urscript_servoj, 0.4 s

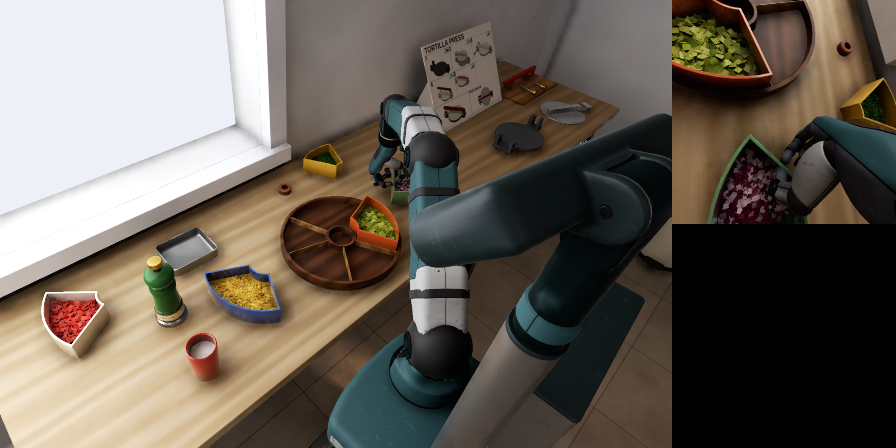R joints 43 46 65 69 -82, 473 -431 837, -47 -38 -80, 62 50 -60, 1, tips 18 33 107, 19 55 107, 7 44 68. Torso joints 476. Camera -64 457 1645, 46 -55 -69, -72 -69 7
servoj([0.7538, 0.8097, 1.1346, 1.1971, -1.4325])
rq_move(252)
set_thumb([0.018, 0.033, 0.107])
set_index([0.019, 0.055, 0.107])
set_middle([0.007, 0.044, 0.068])
set_torso([0.476])

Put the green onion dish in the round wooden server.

servoj([0.7029, 0.5729, 1.3480, 1.2198, -1.4225])
rq_move(255)
set_thumb([0.018, 0.039, 0.103])
set_index([0.020, 0.050, 0.105])
set_middle([0.007, 0.044, 0.065])
